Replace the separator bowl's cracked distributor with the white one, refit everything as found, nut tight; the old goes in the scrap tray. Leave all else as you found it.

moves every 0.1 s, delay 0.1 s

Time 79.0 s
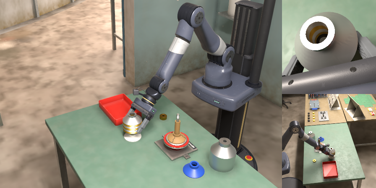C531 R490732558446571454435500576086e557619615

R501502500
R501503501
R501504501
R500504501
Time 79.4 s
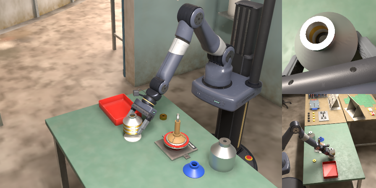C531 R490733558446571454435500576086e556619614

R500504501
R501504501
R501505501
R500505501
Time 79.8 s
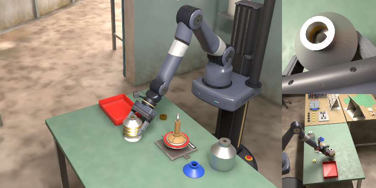C531 R490736558446571454435500576086e555621613

R500504501
R501504501
R501504500
R500505500
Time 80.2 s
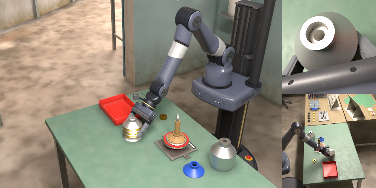C531 R490738558446571454435500576086e554622612

R500504501
R501504501
R501504501
R500505501
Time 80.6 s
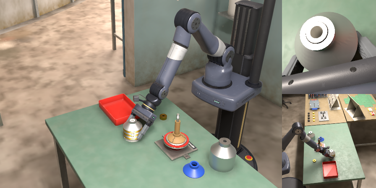C531 R490740558446571454435500576086e553624612

R500504501
R500502501
R501500501
hold
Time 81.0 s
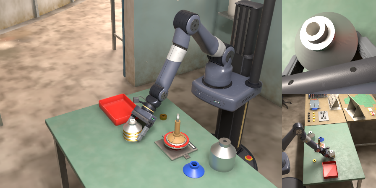C531 R490742558446571454435500576086e552625611

hold
hold
R500499501500500500519
hold
hold
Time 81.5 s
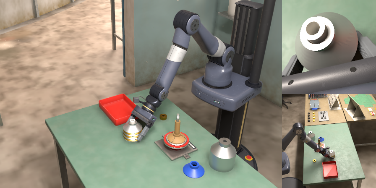C531 R490742558446571454435500576093e552625611

hold
hold
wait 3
R501490500
R501480500
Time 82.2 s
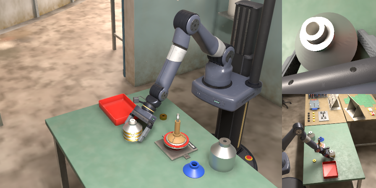C531 R490742558446571454435500576105e552625611

R501469501
R500461501
R500457501
R502455501501500499460
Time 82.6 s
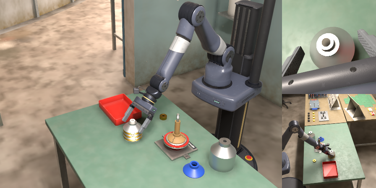C531 R490728558446571454435500576105e557618615

R507454499504499495460
R513452496507498491460
R521454494509496490460
R528456492509495490460
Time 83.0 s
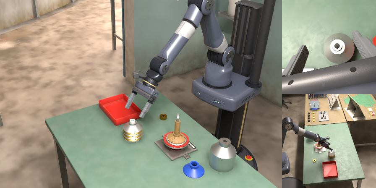C531 R494707557454578459434500575082e568607623

R534460489510494490461
R537462487510493489500
R541467485511492490500
R545474485511491490500
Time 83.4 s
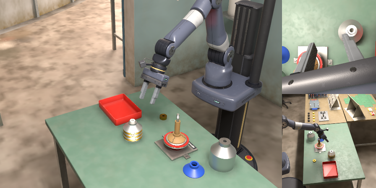C531 R509690552470590467427500568046e578601627

R548484483511490491500
R548495483511489491500
R543512485511490492500
R535528488510492492500
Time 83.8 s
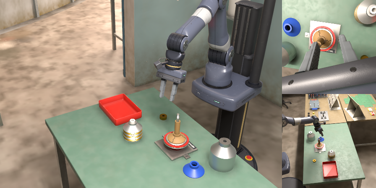C531 R529685544486597480418499557039e583601624

R526542492511494492500
R517547497511496493500
R509544501509498494500
R504538502506500496500
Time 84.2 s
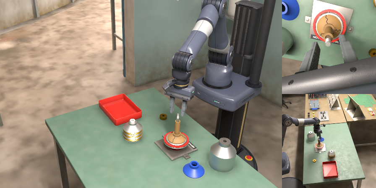C531 R539703541497600496413500550039e580608612

R501528501503500498500
R500518501
R500508501
hold
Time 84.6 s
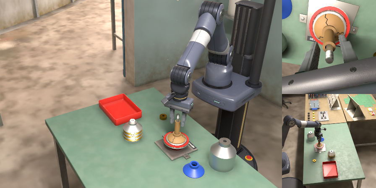C531 R540714541500600500413500550039e577613606

hold
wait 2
R501499502
R501499502500500500479
hold
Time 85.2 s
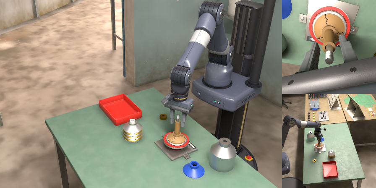C531 R540714541500600500413500550039e577613606

hold
R500499501
R500497501
R500490501
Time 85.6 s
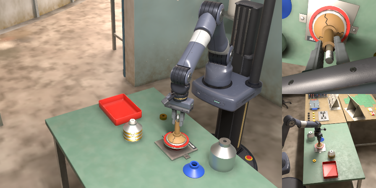C531 R540714541500600500413500550022e577613606

R500480501
R500470501
R500462501
R500457501
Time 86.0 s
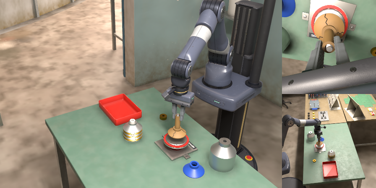C531 R540704541500600500413500550022e578611608

R501458502
R501459502
R500462501
R497471504500501500500
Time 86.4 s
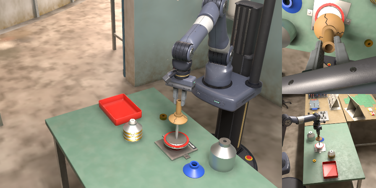C531 R540686542500600500413500550022e581607613

R492481509500502500500
R483491518500505500500
R475498527500508500500
R469504534500510500500
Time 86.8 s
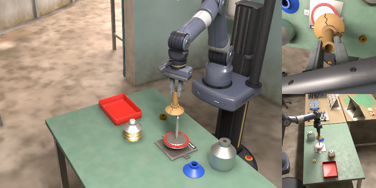C531 R535680547500600500416500554022e581605616

R466508537500511500500
R465511538500511500500
R465512538500511501500
R465513538500511501500
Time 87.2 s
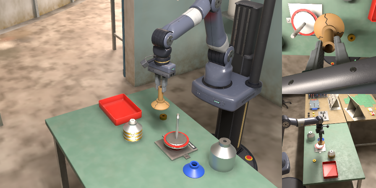C531 R520684562500600500426501567022e576604623

R465514538500512500500
R466515537500512500500
R466516537500511500500
R466516537501511500500
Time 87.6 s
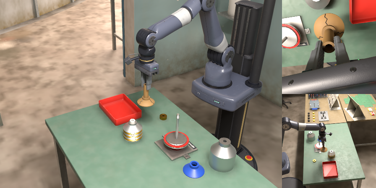C531 R505690579500600499439501579022e570604628

R466516536501511501500
R466518536500511501500
R466518536500510500500
R467520536500510500500
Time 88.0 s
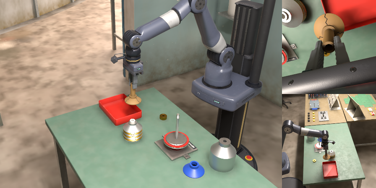C531 R490698594500600500453500588022e561608631

R468521534500509501500
R473521529500508501500
R479519524500506500500
R486515515500504500500
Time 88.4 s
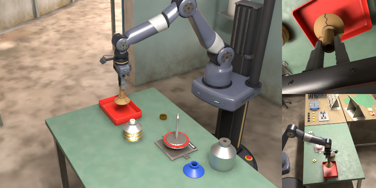C531 R477708608500600500465500594022e551614635

R493512508
R498506504500501501500
hold
hold
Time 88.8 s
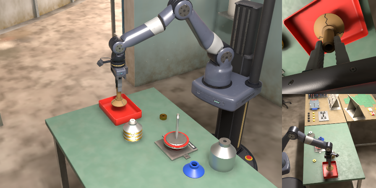C531 R474712611500600500467500595022e546617636

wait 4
R501499499
hold
hold
R500499501
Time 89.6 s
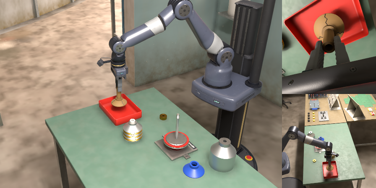C531 R474712611500600500467500595022e547617636

hold
R501503501
R501510500
R501518500
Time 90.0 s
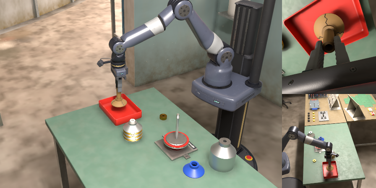C531 R474713611500600500467500595022e546617636

R501522500
R501522501
R501518501
R501511501
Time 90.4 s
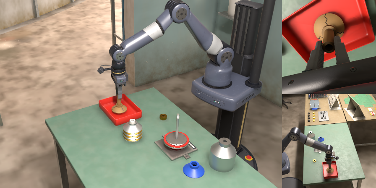C531 R474723611500600500467500595022e543620635

R501504500
R501500500500500500517
hold
hold
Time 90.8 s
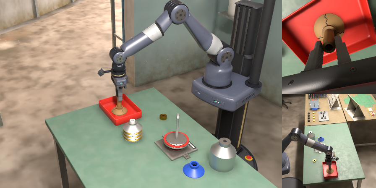C531 R474725611500600500467500595029e542621635

hold
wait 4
R500491501
R501483500
R503478496500499500500
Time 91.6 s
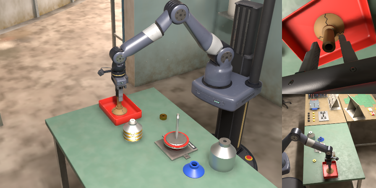C531 R474724611500600500467500595039e543621635

R505478489500497500500
R508482477500495500500
R513488465500493500500
R516493457500491500500
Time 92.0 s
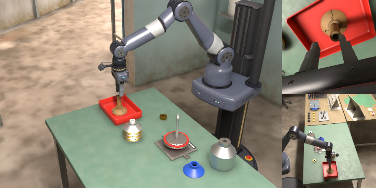C531 R476715606500600500463500593039e546618633

R517497455500490500500
R517500454500490500500
R517501454500490500500
R517501453500490500500
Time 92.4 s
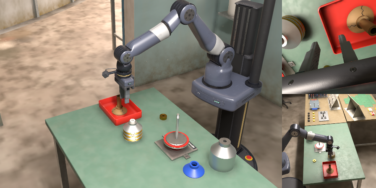C531 R482714586500600500451500587039e549619624

R517501455499490500500
R515501462499492500500
R512500468500494500500
R508500478500496500500
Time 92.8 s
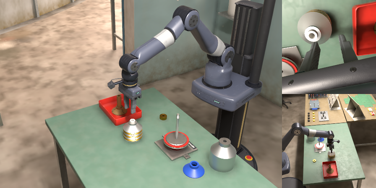C531 R489714567500600500439500579039e552623615

R506500486499497500500
R504499494
hold
R500499501
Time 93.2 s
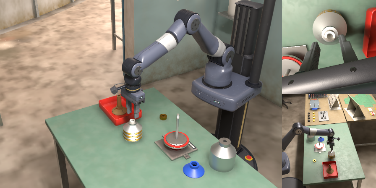C531 R492715559500600500435500576039e552625611

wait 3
R500500502
hold
hold
R500499501
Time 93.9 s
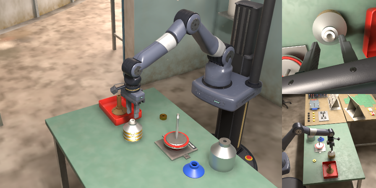C531 R492715560500600500435500576039e552625611

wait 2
R500508501
R500517502
R500520502
R500517502
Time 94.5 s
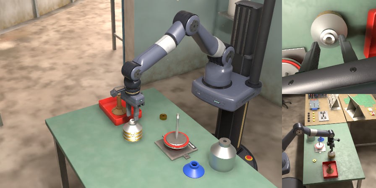C531 R491720560500600500435500576039e551626611

R501510501
R501503501
R500499500500500500500
R500499501500500500461
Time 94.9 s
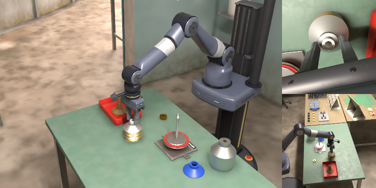C531 R492724560500600500435500576039e550628610

hold
hold
hold
hold
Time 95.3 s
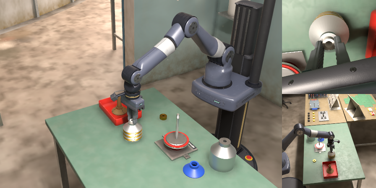C531 R491724560500600500435500576022e550628610

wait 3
R501490500
R502479500
R506467498500499500500
R512460497500498500500
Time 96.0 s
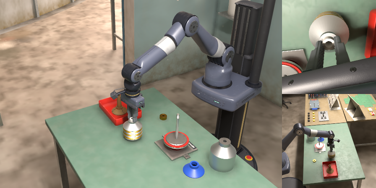C531 R492720560500600500435500576022e551626610

R519455494500496500500
R526454492500495500500
R530457489500495500500
R532459489500494500500
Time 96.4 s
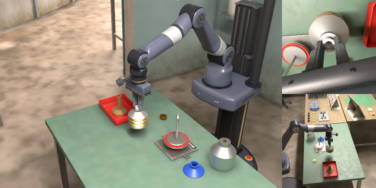C531 R500701557500600500431500573022e559618613

R535461488500493500500
R538463487500492500500
R541466486500492500500
R542469485500491499500
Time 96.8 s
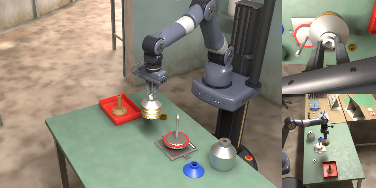C531 R514685551499600500424499565022e569611615

R541474485500491499500
R540481486499491500500
R535492489499492500500
R526503492500494500500
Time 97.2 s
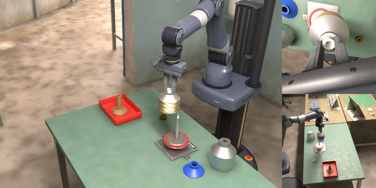C531 R532674544500600500416500555022e579606615

R514511495
R505513499
R501508501
R500502502
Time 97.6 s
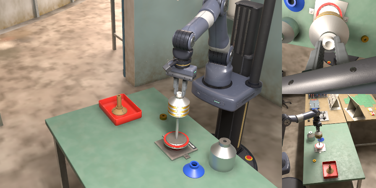C531 R540678541500600500413500550022e582606614

hold
hold
R500501501
R499503501
R499505501
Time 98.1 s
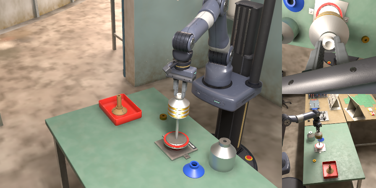C531 R540679542500600500413500550022e582606614

R500504502
R500502502
hold
R500499501
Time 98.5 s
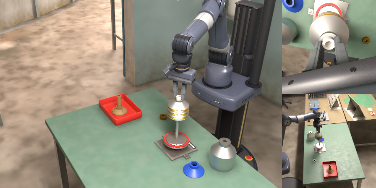C531 R539681542500600500413500550022e581606614

hold
R501500501
R501507501
R500515501
R500525501
R500532502
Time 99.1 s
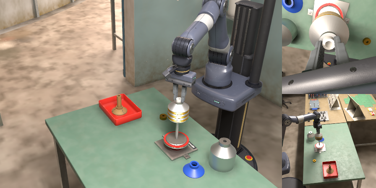C531 R539685541500600500413500550022e581607613

R500535502
R500535501
R500534501
R500532501
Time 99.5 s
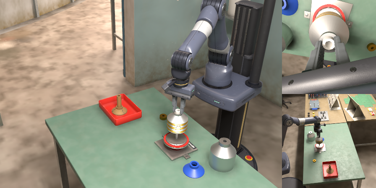C531 R539700542500600500413500550022e579609610

R500524501
R500517501
R500507501
R500502501500500500517
